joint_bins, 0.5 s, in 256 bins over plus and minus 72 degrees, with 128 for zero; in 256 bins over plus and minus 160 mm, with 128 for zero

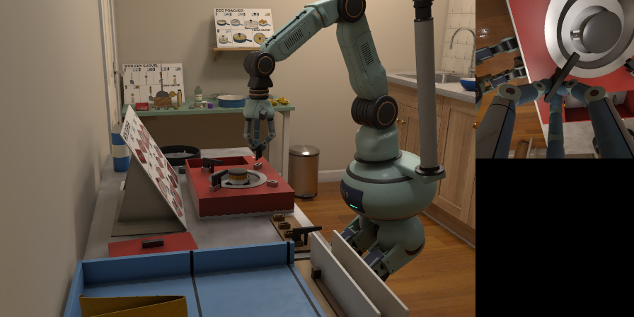R joints -9 8 106 -1 55 52, 416 65 153, 0 1 -100, 73 -69 -1, 2, tips 0 -12 146, 6 5 144, -4 5 145. Torso joints 180. Base. Camera 917 1371 535, -30 -91 -29, -95 31 0

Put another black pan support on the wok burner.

132 129 131 128 124 134 21 128 128 128 128 128 128 128 128 128 128 128 128 128
